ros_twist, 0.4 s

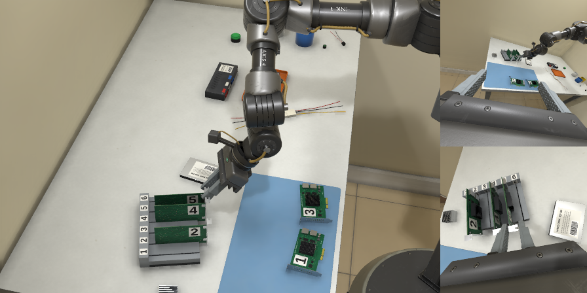R 582 -446 78, 53 -33 -78, -59 -80 -7, 22. L 488 103 318, 33 -88 -35, -91 -39 13, 110. Camera 1195 283 1178, -47 -53 -71, -75 66 1

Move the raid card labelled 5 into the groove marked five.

right_twist: {linear: {x: -0.055, y: 0.035, z: 0.087}, angular: {x: 0.00, y: 0.01, z: 0.00}}
right_gripper: {position: 0.022}
left_twist: {linear: {x: 0.000, y: 0.000, z: 0.000}, angular: {x: 0.00, y: 0.00, z: 0.00}}
left_gripper: {position: 0.110}
